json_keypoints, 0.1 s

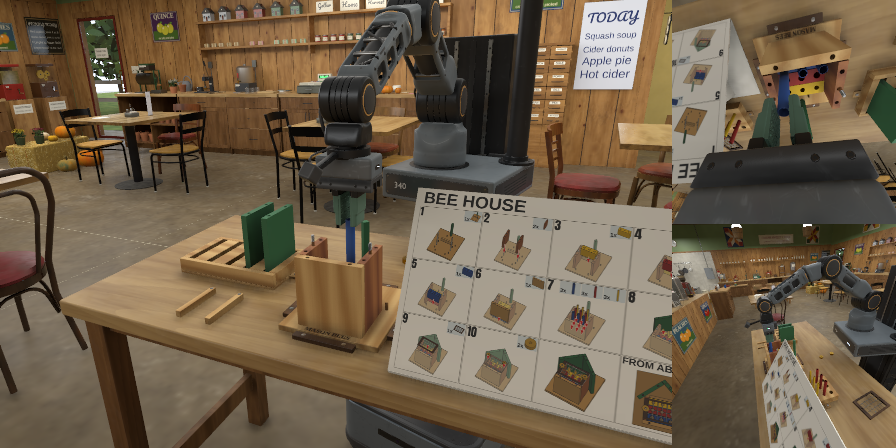R 620 117 224, 0 0 -100, 23 -97 0, 15. Base. Camera 1210 562 468, -74 -59 -33, -62 78 -3
{"arm": {"points": [620.3, 116.8, 343.7, 615.8, 133.7, 223.7, 623.9, 99.6, 223.7]}, "base": [0.0, 0.0, 0.000]}

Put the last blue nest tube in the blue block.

{"arm": {"points": [620.0, 116.8, 340.6, 616.1, 132.8, 220.6, 623.7, 100.6, 220.6]}}
